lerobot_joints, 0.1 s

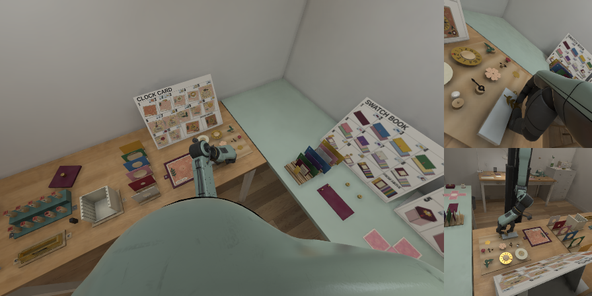R joints 7 6 101 -37 -92 65, 537 -175 17, 1 -4 -100, 19 -98 4, 6, tips 22 37 129, 24 71 130, 8 52 85, -14 49 75. Torso joints 664. Base. Camera 98 -21 832, 53 -17 -83, -30 -96 0
{"j1.pos": 6.9, "j2.pos": 5.7, "j3.pos": 101.4, "j4.pos": -36.9, "j5.pos": -92.4, "j6.pos": 65.4, "grip.pos": 5, "thumb_x.pos": 22.1, "thumb_y.pos": 36.9, "thumb_z.pos": 128.6, "index_x.pos": 24.2, "index_y.pos": 71.0, "index_z.pos": 130.2, "middle_x.pos": 8.1, "middle_y.pos": 52.4, "middle_z.pos": 85.0, "ring_x.pos": -13.6, "ring_y.pos": 48.6, "ring_z.pos": 75.0, "t1.pos": 664.1, "forward.pos": 0.0, "left.pos": 0.0, "turn_left.pos": 0.0}

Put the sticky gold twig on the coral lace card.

{"j1.pos": 6.9, "j2.pos": 5.7, "j3.pos": 101.5, "j4.pos": -36.9, "j5.pos": -92.5, "j6.pos": 65.4, "grip.pos": 0, "thumb_x.pos": 22.9, "thumb_y.pos": 41.2, "thumb_z.pos": 126.8, "index_x.pos": 24.7, "index_y.pos": 68.1, "index_z.pos": 128.9, "middle_x.pos": 8.1, "middle_y.pos": 52.3, "middle_z.pos": 80.9, "ring_x.pos": -13.6, "ring_y.pos": 49.1, "ring_z.pos": 72.0, "t1.pos": 664.1, "forward.pos": 0.0, "left.pos": 0.0, "turn_left.pos": 0.0}
